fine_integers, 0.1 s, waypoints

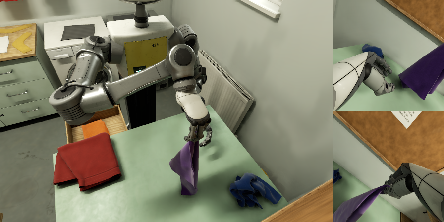R 658 -20 1272, 18 -10 -98, 98 6 17, 0, tips 18 46 135, 26 55 136, 8 55 137, -11 52 131. L 515 140 927, 53 -76 -37, -82 -57 0, 30, tips 15 -28 134, 24 -74 135, 7 -74 136, -11 -75 131. Base. Camera 913 -241 1748, -60 28 -75, 38 92 5
65801,-2046,127203,20215,21333,743,0,1769,4563,13451,2619,5536,13613,799,5471,13707,-1137,5153,13131,51528,13951,92669,19939,-10376,13439,2994,1483,-2769,13379,2443,-7374,13536,653,-7393,13562,-1117,-7461,13081,0,0,0

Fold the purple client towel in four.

66033,-2285,127087,21480,20020,796,30,2373,8778,11032,1777,2887,12297,473,3821,12775,-1138,5148,13132,51106,12650,92536,20614,-9592,13881,2994,1431,-2760,13376,2440,-7371,13538,652,-7367,13602,-1119,-7458,13085,36,9,1
